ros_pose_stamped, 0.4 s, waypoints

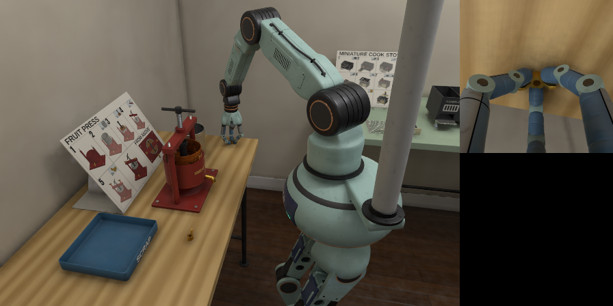R 259 -499 814, 0 0 -100, 87 -49 0, 13, tips 0 -14 146, 13 7 146, -13 7 146. Base. Camera 291 763 1506, -2 -86 -51, -100 3 -2
pose: {position: {x: 0.2587, y: -0.4990, z: 0.8139}, orientation: {x: 0.863, y: 0.504, z: 0.001, w: 0.001}}
gripper: {position: 0.0130}
thumb: {thumb_x: 0.0000, thumb_y: -0.0139, thumb_z: 0.1457}
index: {index_x: 0.0132, index_y: 0.0067, index_z: 0.1458}
middle: {middle_x: -0.0130, middle_y: 0.0072, middle_z: 0.1459}
base: {forward: 0.0000, left: 0.0000, turn_left: 0.000}

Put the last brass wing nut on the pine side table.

pose: {position: {x: 0.2585, y: -0.4983, z: 0.8120}, orientation: {x: 0.863, y: 0.505, z: 0.001, w: 0.000}}
gripper: {position: 0.0181}
thumb: {thumb_x: 0.0000, thumb_y: -0.0173, thumb_z: 0.1457}
index: {index_x: 0.0162, index_y: 0.0088, index_z: 0.1459}
middle: {middle_x: -0.0162, middle_y: 0.0084, middle_z: 0.1459}
base: {forward: -0.0001, left: 0.0001, turn_left: 0.000}
